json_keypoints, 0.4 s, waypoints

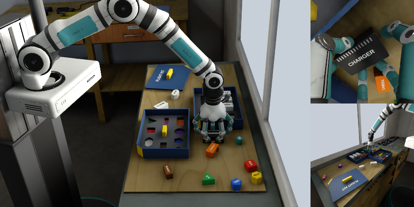R 624 235 842, 0 0 -100, 28 -96 0, 49, tips 0 -35 148, 55 -18 146, 18 26 148, -18 26 148, -55 -18 146. Base. Camera 927 -915 1708, -37 78 -52, 92 38 -8
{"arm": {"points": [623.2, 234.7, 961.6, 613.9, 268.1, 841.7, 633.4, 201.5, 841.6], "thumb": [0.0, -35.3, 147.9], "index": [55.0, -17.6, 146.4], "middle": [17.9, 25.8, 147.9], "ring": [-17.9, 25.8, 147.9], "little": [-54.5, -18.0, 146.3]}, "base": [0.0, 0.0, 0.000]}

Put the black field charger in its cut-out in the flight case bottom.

{"arm": {"points": [623.2, 234.8, 968.7, 616.0, 261.0, 848.7, 631.3, 208.8, 848.7], "thumb": [0.0, -17.3, 139.9], "index": [54.7, -17.4, 146.3], "middle": [12.8, 14.6, 142.9], "ring": [-13.7, 14.7, 142.9], "little": [-54.1, -18.0, 146.3]}, "base": [0.0, 0.1, 0.000]}
